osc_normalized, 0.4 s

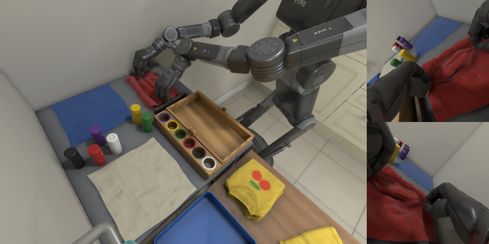R 599 -251 31, 38 17 -91, 84 35 42, 0, tips 18 47 121, 21 60 126, 3 53 124, -13 50 122, -27 52 109. L 529 -97 24, 3 0 -100, -93 -37 -3, 0, tips 17 -46 121, 18 -59 126, 4 -53 123, -13 -51 122, -27 -53 109. Base. Camera 675 500 608, -25 -57 -78, -95 30 8

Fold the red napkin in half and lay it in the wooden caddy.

[-0.014, -0.008, 0.063, 0.000, 0.000, 0.000, 1.00, 0.000, 0.000, 0.000, 0.000, 0.000, 0.000, 0.000, 0.000, 0.000, 0.000, 0.000, 0.000, 0.000, 0.000, 0.000, -0.002, -0.002, 0.096, 0.000, 0.000, 0.000, 1.00, 0.000, 0.000, 0.000, 0.000, 0.000, 0.000, 0.000, 0.000, 0.000, 0.000, 0.000, 0.000, 0.000, 0.000, 0.000, 0.000, 0.000, 0.000]
